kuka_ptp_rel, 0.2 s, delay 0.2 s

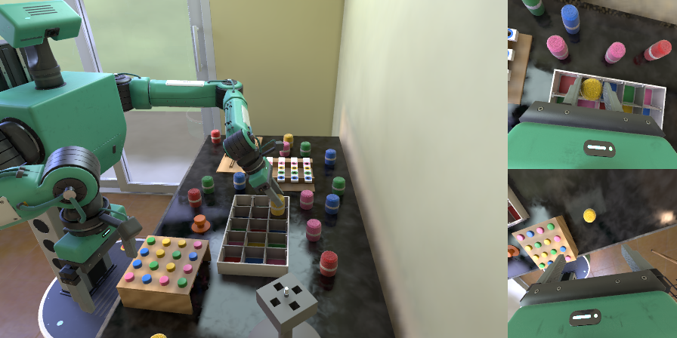R joints 114 72 -101 109 101 -98 38, 509 -415 241, 0 0 -100, 0 -100 0, 110. L joints 86 23 -92 92 54 -80 83, 708 63 106, 53 8 -85, 17 -99 1, 43. Torso joints 479. Base. Camera 873 -715 684, -25 82 -51, 96 28 -4

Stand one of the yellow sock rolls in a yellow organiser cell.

R: PTP_REL {A1 0.39, A2 -0.14, A3 0.22, A4 -0.24, A5 0.34, A6 -0.52, A7 -0.02}
L: PTP_REL {A1 -0.23, A2 -0.10, A3 -1.10, A4 -0.43, A5 -0.32, A6 1.12, A7 0.49}
L: GRIP(38.0)
SET_torso({t1 -4.9})
